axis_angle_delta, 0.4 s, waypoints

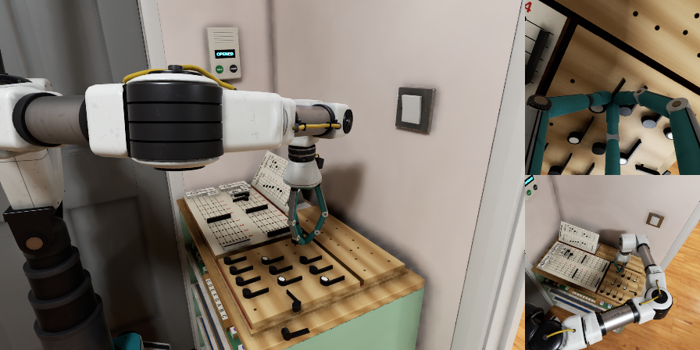R 590 -262 845, 0 0 -100, 4 -100 0, 0, tips 0 -8 199, 4 3 199, -4 3 199. Base. Camera 280 -841 1249, 33 88 -34, 93 -37 -5

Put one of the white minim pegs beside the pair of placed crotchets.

position: -0.5 4.8 0.5; rotation: -0.01 0.02 -1.00 24.7; gripper: 1.2; thumb: 0.0 1.5 -0.6; index: -1.4 -1.4 -0.9; middle: 1.6 -1.4 -0.9
base: 0.0 0.0 0.0
